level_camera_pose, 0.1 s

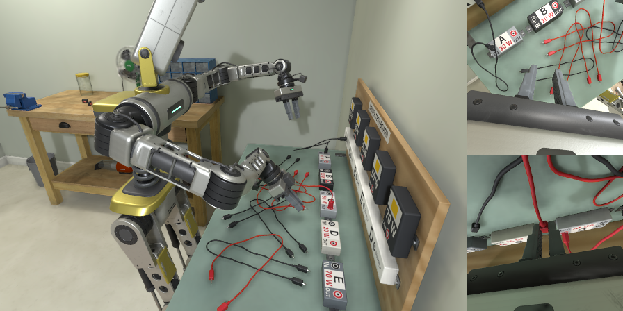R 200 573 779, 65 74 -17, 25 0 97, 12. L 242 392 1151, 22 90 -38, -86 0 -51, 27. Base. Camera 1474, -1 44 90, 100 3 0
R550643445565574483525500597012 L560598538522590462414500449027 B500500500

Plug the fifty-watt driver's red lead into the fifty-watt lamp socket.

R551631442565575483525500597000
